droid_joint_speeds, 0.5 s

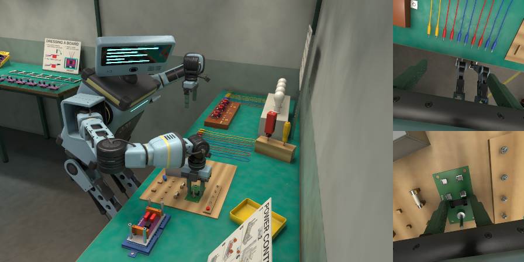R joints 120 46 -93 92 90 -87 -43, 557 -267 15, 0 0 -100, 100 0 0, 41. L joints 142 51 -79 126 118 -104 80, 364 208 211, 1 1 -100, 0 -100 -1, 110. Torso joints 368. Base. Camera 828 -1160 732, -27 86 -43, 95 31 4

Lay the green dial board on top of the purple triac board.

[0.04, 0.02, 0.03, 0.02, 0.03, -0.05, 0.00, 0.78, 0.00, 0.00, 0.00, 0.00, 0.00, 0.00, 0.00, 0.00, 0.000, 0.000, 0.000, 0.000]
